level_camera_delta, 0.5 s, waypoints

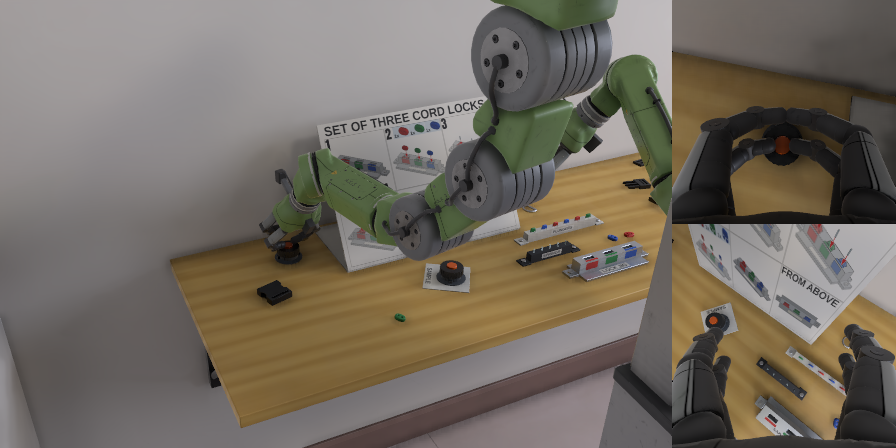R 387 613 1298, -51 81 28, 48 0 88, 126, tips 18 -74 147, 18 74 147, -18 74 147, -18 -74 147. L -120 758 1277, -33 81 48, 82 0 57, 0, tips 18 8 130, 18 -4 131, -18 -16 131, -18 14 131. Base. Camera 801, -1 50 87, 100 1 0

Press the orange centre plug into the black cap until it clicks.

R500500500i500500500m500500500 L501499500t500499499i500504498m500504498r500495498 B500500500
